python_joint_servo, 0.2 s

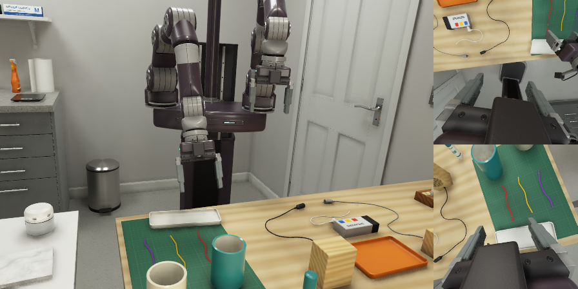R joints -20 28 33 94 17 -3 -4, 513 -26 938, 45 15 -88, 14 -99 -9, 94. L joints -4 9 -2 119 0 55 4, 379 168 1138, 0 0 -100, 0 -100 0, 94. Torso joints 756. Base. Camera 1365 -31 1322, -95 5 -29, 3 100 5
right.servo_j([-0.354, 0.481, 0.580, 1.646, 0.304, -0.060, -0.077])
right.gripper.move(0.094)
left.servo_j([-0.068, 0.152, -0.039, 2.072, -0.001, 0.955, 0.068])
left.gripper.move(0.094)
torso.move(0.756)
base.move(0.000, 0.000, 0.000)

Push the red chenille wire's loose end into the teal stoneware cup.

right.servo_j([-0.379, 0.564, 0.758, 1.472, 0.399, -0.323, -0.192])
left.servo_j([-0.067, 0.162, -0.061, 2.084, 0.001, 0.955, 0.067])
